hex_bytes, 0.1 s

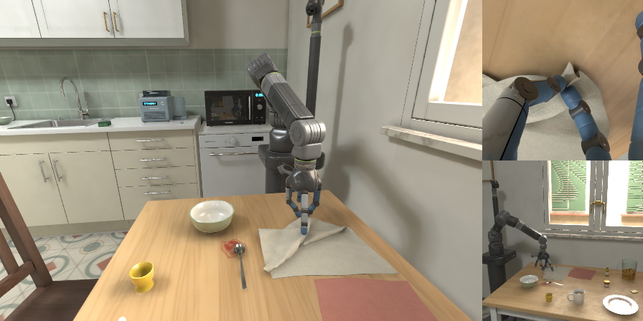R 179 370 617, 0 100 0, 99 0 -17, 0, tips 0 -6 147, 91 0 145, 0 9 147, -90 0 145. Camera 401, -1 30 95, 100 2 0

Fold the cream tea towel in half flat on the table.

78385B7898027FF6CAFFF800800800800800800800800800800800800
